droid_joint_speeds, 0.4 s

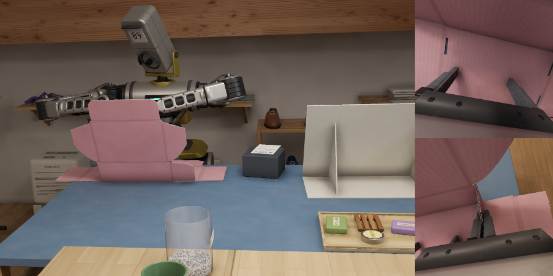R joints 89 35 -83 108 -112 89 -110, 492 -107 52, 42 1 -91, 3 -100 1, 3. L joints 105 22 -104 104 -91 77 -97, 438 41 17, 21 1 -98, 2 -100 0, 109. Torso joints 272. Base. Camera 2056 504 537, -96 -16 -24, -15 99 -4

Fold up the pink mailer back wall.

[-0.15, 0.05, -0.10, 0.12, -0.18, -0.11, 0.12, 0.96, 0.00, 0.00, 0.00, 0.00, 0.00, 0.00, 0.00, 0.00, 0.000, 0.000, 0.000, 0.000]
